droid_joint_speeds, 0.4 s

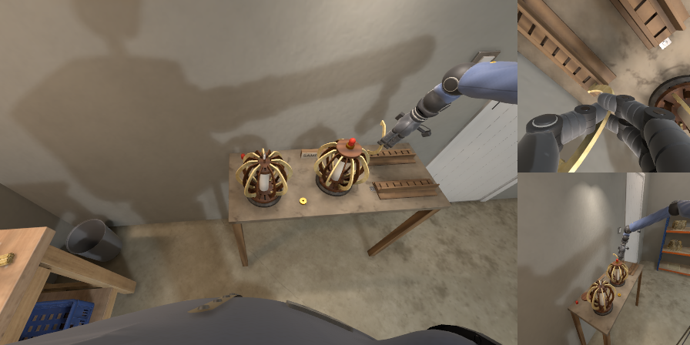R joints 99 51 -124 83 -49 9 -20, 892 -462 176, 21 16 -96, -81 59 -7, 0, tips 0 -7 174, 15 1 175, -15 8 178. Torso joints 859. Base. Head 8 53. Camera 132 1 867, 60 9 -80, 14 -99 -1

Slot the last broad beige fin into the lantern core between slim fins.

[0.12, 0.01, -0.03, 0.04, -0.06, 0.04, 0.02, 1.00, 0.000, 0.000, 0.000, 0.000, 0.000, 0.000, 0.000, 0.000, 0.000, -0.002, 0.000, 0.000, 0.000, 0.00, 0.00]
